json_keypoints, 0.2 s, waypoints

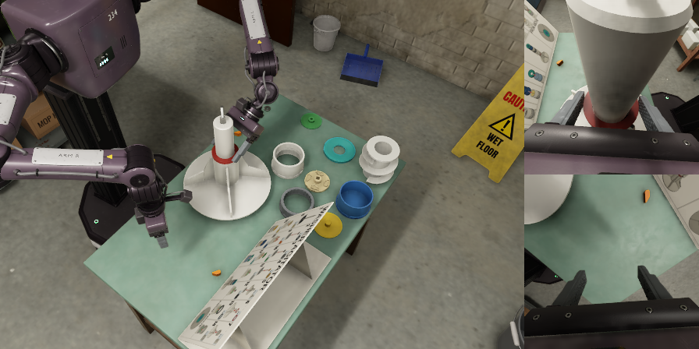R 470 -298 871, 0 1 -100, 72 -70 -1, 77. L 489 4 899, -22 -76 -61, -96 28 0, 80. Base. Camera 954 -664 1915, -26 52 -82, 88 48 2
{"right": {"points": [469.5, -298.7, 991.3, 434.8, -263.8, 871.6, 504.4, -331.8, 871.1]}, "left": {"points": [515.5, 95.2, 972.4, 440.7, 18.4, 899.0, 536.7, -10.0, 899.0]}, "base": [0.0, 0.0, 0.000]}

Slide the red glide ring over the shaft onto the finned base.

{"right": {"points": [469.1, -298.3, 991.2, 435.0, -263.6, 871.3, 504.7, -331.4, 871.2]}, "left": {"points": [515.4, 95.1, 972.0, 435.2, 19.9, 898.1, 542.8, -11.7, 898.5]}, "base": [0.1, -0.2, 0.000]}
